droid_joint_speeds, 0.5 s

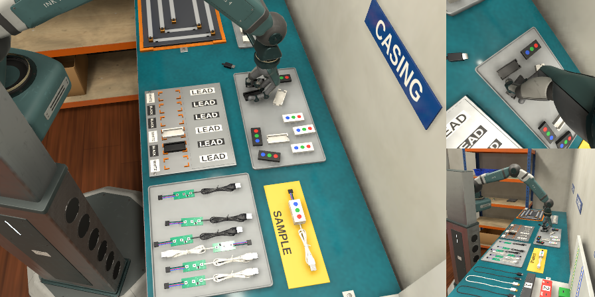R joints 65 62 74 44 -1, 312 -496 24, -27 54 -80, 35 -72 -60, 0, tips 54 58 110, 20 42 63, 5 46 118. Torso joints 682. Base. Camera -434 -565 846, 56 11 -82, 18 -98 -1

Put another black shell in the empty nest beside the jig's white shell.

[0.00, 0.04, -0.02, -0.02, 0.00, 1.00, -0.001, -0.003, 0.001, 0.000, 0.000, 0.000, 0.000, 0.000, 0.000, 0.000, 0.000, 0.000, 0.000]
